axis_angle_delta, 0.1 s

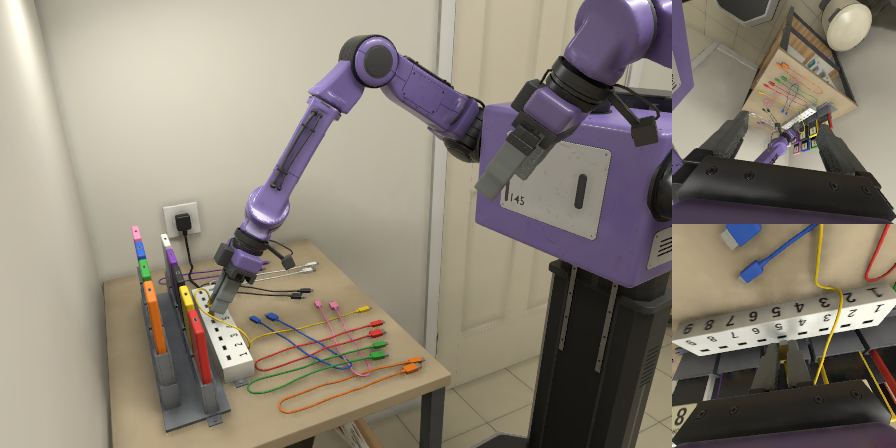R 638 -318 851, 55 -4 -84, 8 100 0, 15. L 348 98 1159, 17 -48 -86, 94 34 0, 94. Base. Camera 835 520 1343, -45 -81 -37, -87 50 -3

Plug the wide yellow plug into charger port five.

right position: 0.0 -0.2 -0.6; rotation: -0.16 -0.99 -0.01 1.3; gripper: 0.0
left position: 0.0 0.0 0.0; rotation: 0.27 0.82 0.50 0.1
base: 0.0 0.0 0.0
